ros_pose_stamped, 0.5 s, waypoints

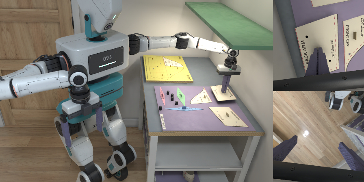R 349 -268 167, 0 0 -100, 0 100 0, 128. L 431 681 51, 0 0 -100, -66 -75 0, 1. Base. Camera 1005 -626 795, -62 60 -51, 68 73 3
right_pose: {position: {x: 0.3492, y: -0.2685, z: 0.1666}, orientation: {x: -0.001, y: -1.000, z: 0.000, w: 0.000}}
right_gripper: {position: 0.1280}
left_pose: {position: {x: 0.4311, y: 0.6808, z: 0.0509}, orientation: {x: 0.937, y: -0.350, z: 0.000, w: 0.000}}
left_gripper: {position: 0.0013}
base: {forward: 0.0000, left: 0.0000, turn_left: 0.000}

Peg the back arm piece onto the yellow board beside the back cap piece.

right_pose: {position: {x: 0.3492, y: -0.2684, z: 0.1665}, orientation: {x: -0.001, y: -1.000, z: 0.000, w: 0.000}}
left_pose: {position: {x: 0.4310, y: 0.6811, z: 0.0684}, orientation: {x: 0.937, y: -0.350, z: 0.000, w: 0.000}}
left_gripper: {position: 0.0003}
base: {forward: -0.0002, left: 0.0001, turn_left: 0.000}
